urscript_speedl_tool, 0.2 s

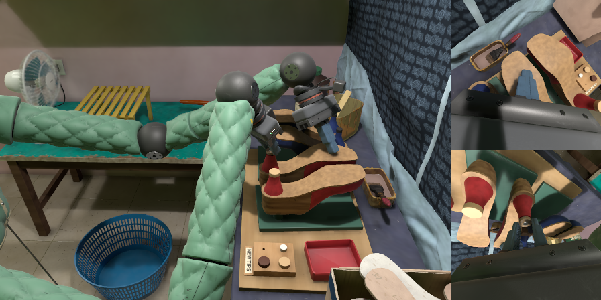R 96 521 780, 39 86 31, -62 0 78, 24. L 247 527 777, 39 79 -47, -78 2 -62, 0. Base. Camera 699, -2 56 83, 100 3 0

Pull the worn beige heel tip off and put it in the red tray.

speedl(in_tool([-0.002, 0.001, -0.003, 0.00, 0.00, 0.00]), a=5) # right
rq_move(255) # right
speedl(in_tool([-0.009, 0.000, 0.017, 0.00, 0.00, 0.00]), a=5) # left
rq_move(255) # left
set_base([0.000, 0.000, 0.00])
